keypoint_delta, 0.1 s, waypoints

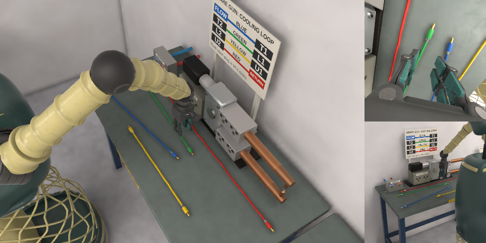R 11 1208 947, -1 100 -1, -81 -1 -58, 36. Camera 1321, 1 78 63, 100 -1 0

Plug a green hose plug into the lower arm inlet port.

R515549490500499491500500507
